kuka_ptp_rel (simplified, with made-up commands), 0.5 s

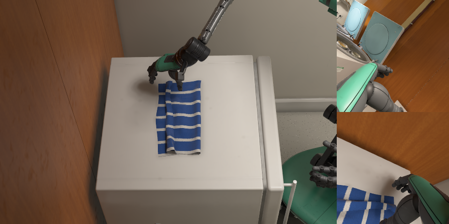R joints 56 78 -70 94 41 -72 93, 474 -541 57, 2 -2 -100, 41 -91 3, 86, tips 15 -3 124, 21 97 126, 4 98 126, -13 97 122, -28 98 106. L joints -6 31 -18 127 46 -5 59, 451 53 232, 34 -94 2, -90 -34 -27, 96, tips 15 12 123, 21 -106 124, 4 -106 125, -13 -107 122, -28 -104 102. Torso joints 314. Camera 1227 398 1518, -37 -47 -80, -73 68 -6

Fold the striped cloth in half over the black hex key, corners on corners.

R: PTP_REL {A1 -0.17, A2 -0.89, A3 0.38, A4 5.30, A5 -2.81, A6 0.84, A7 -2.66}
R: GRIP(43.7)
R: SET_thumb({thumb_x 0.1, thumb_y 18.0, thumb_z 0.2})
R: SET_index({index_x -0.1, index_y -17.4, index_z 0.1})
R: SET_middle({middle_x 0.1, middle_y -19.5, middle_z 0.0})
R: SET_ring({ring_x 0.0, ring_y -19.5, ring_z 0.0})
R: SET_little({little_x 0.1, little_y -18.4, little_z 2.2})
L: PTP_REL {A1 0.01, A2 -0.09, A3 -0.01, A4 0.01, A5 -0.05, A6 -0.07, A7 -0.04}
